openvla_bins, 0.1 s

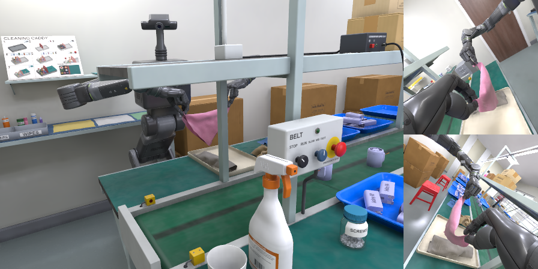R -79 -100 1199, 40 84 36, 86 -49 18, 0, tips 15 39 126, 25 50 126, 7 50 126, -10 43 56, -22 42 51. L 122 -142 1314, -23 97 1, 69 15 70, 0, tips 18 -36 123, 23 -50 124, 7 -45 125, -10 -43 56, -22 -42 51. Base. Camera 461, -5 -96 -27

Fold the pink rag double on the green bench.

118 129 124 128 128 128 0 128 128 128 128 128 128 128 128 128 128 128 128 128 128 128 118 130 125 128 128 128 0 128 128 128 128 128 128 128 128 128 128 128 128 128 128 128 128 128 128
